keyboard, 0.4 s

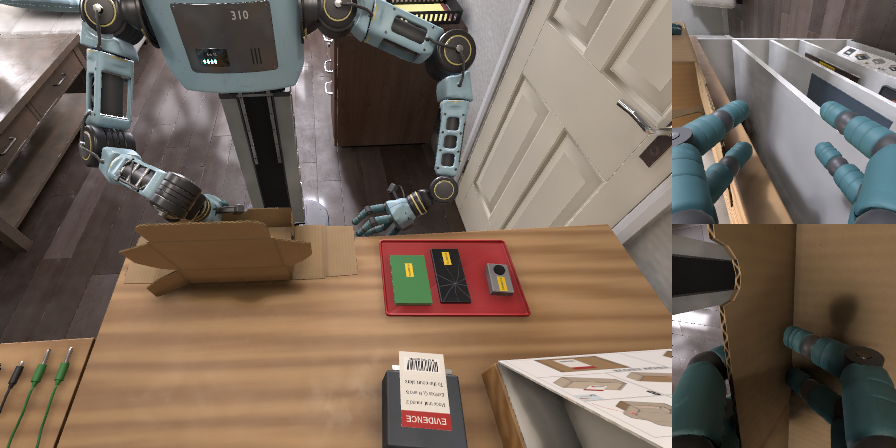R -276 658 504, 5 91 40, 6 40 -91, 0, tips 19 -7 129, 19 6 128, -19 7 129, -19 -7 130. L 77 716 524, -84 50 -21, 48 87 13, 52, tips 19 34 131, 19 -34 131, -19 -34 131, -19 34 132. Base. Camera 1478, 0 79 61, 100 0 0

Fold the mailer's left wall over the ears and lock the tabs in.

R> ring 1 1 -1 L> a28 r48 s6 e7 l1
